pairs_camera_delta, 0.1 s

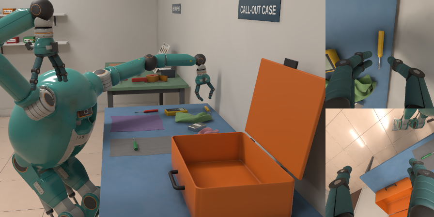R -385 -91 1214, 1 96 27, 38 -25 89, 126, tips 0 -75 146, 12 74 147, -12 74 147. L 260 -67 2192, 18 94 29, 98 -20 4, 35, tips 0 27 145, 12 -25 147, -12 -25 147. Base. Camera 1419, -1 -96 -27

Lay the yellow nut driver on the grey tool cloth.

R: position x=+0 y=+0 z=+0 | L: position x=+1 y=-1 z=+0 rotation rx=+0.2 ry=+0.0 rz=-0.2 grip=+1 thumb thumb_x=+0 thumb_y=+0 thumb_z=+0 index index_x=+0 index_y=+0 index_z=+0 middle middle_x=+0 middle_y=+0 middle_z=+0 | base forward=+0 left=+0 turn_left=+0.0
